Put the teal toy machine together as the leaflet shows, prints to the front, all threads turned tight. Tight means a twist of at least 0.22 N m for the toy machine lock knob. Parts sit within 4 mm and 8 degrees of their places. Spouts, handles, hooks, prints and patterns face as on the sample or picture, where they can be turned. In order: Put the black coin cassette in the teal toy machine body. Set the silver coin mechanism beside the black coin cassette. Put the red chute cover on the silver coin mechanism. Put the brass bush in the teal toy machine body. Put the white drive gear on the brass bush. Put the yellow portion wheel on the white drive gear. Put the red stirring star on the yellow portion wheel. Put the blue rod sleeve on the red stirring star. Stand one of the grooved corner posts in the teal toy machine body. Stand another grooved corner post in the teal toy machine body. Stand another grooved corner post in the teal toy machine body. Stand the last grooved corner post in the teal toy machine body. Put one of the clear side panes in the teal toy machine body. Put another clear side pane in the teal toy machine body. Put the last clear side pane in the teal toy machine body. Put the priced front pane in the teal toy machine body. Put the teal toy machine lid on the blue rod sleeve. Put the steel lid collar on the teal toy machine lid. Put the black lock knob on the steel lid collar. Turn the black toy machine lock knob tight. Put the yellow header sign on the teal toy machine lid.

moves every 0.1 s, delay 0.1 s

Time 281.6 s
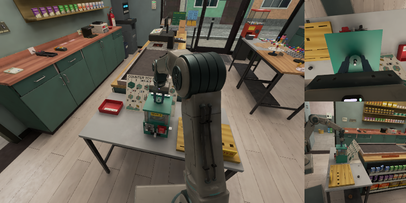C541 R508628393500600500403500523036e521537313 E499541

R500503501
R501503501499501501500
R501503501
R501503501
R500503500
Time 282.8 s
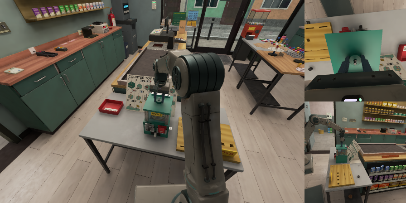C541 R508628394499600498403500524036e522538314 E499541

hold
R500503505502500500500
R500505505503500500500
R500506505504500499500
hold
R500500502499500500500
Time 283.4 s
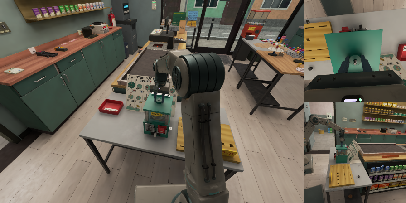C541 R508628394500600500403500524036e522538314 E499541

R500500501498500501500
hold
R500500502
hold
hold
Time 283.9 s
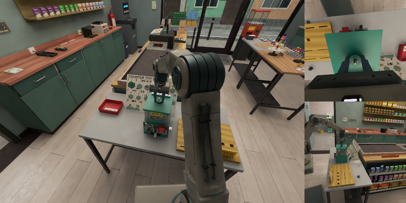C541 R508628393499600498403500524036e522538314 E499541

R500501500502500500500
R500501498503499499500
R501501499
R502501502
R500501503
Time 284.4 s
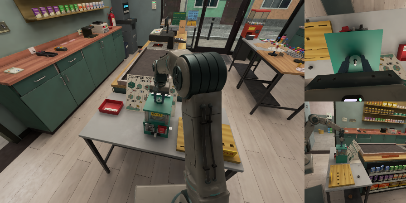C541 R508628393500600501403500523036e522537312 E499541

R497502501501500500500
R498502500
R500502500
hold
hold
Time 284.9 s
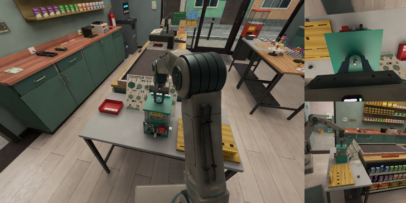C541 R508628393500600501403500523036e522537312 E499541

hold
R499502498
hold
R501503499
R502503502
R500503502
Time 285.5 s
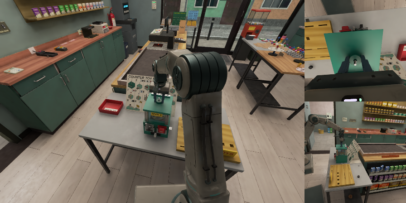C541 R508628393500600501403500523036e522537312 E499541

R497503502
R498504501
R500504500
hold
hold
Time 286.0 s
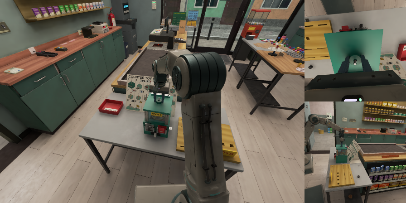C541 R508628394500600502403500523036e521537312 E499541

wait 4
R500503499
hold
R499503500
R499503501
hold
R499502501
R500503502
R501503501
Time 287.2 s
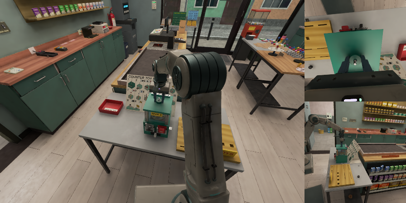C541 R508628394500600502403500523036e521537312 E499541

R502503501
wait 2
R502502500
R502502499
R502503499
R501503499
R500503499
R499503499
R499502499
R498502500
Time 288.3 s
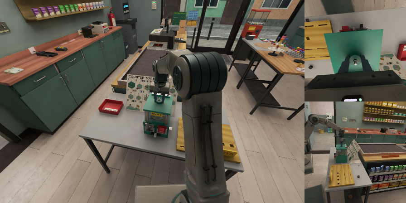C541 R508628393500600502403500523036e522537312 E499541

hold
R498503500
R498503501
R498503502
R499502502
R499503503
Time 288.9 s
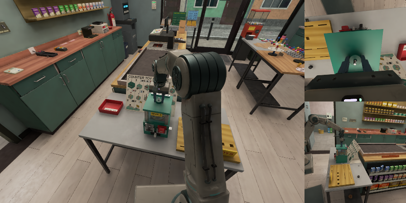C541 R508628394500600502403500523036e521537312 E499541

hold
R500503504
hold
R501502505
R502503505
R502503504
